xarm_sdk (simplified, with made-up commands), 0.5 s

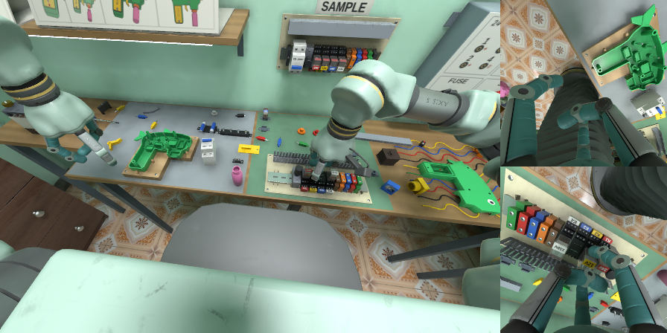R 391 -148 69, 1 -1 -100, 1 100 -1, 28, tips 0 26 109, 18 7 150, -19 7 150. L 324 401 147, 0 0 -100, 100 0 0, 60, tips 0 -28 106, 38 -22 147, -37 -22 146. Base. Head 7 55. Camera 96 10 475, 57 7 -82, 12 -99 0
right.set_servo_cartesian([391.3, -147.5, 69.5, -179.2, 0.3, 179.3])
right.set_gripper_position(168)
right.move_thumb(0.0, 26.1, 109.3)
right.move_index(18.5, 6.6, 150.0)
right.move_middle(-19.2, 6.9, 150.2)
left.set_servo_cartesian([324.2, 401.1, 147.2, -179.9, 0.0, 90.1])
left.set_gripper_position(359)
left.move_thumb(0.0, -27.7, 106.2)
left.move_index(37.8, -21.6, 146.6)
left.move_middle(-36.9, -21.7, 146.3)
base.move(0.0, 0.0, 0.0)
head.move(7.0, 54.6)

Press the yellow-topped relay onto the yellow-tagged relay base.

right.set_servo_cartesian([390.6, -147.7, 67.8, -179.2, 0.4, 179.2])
right.set_gripper_position(81)
right.move_thumb(0.0, 26.1, 109.1)
right.move_index(1.8, 4.1, 144.1)
right.move_middle(-2.6, 4.1, 144.3)
left.set_servo_cartesian([324.0, 401.3, 147.1, -179.9, 0.0, 90.1])
left.set_gripper_position(361)
left.move_thumb(0.0, -27.9, 105.7)
left.move_index(37.9, -21.7, 146.6)
left.move_middle(-37.0, -21.8, 146.2)
base.move(0.0, -0.1, 0.0)
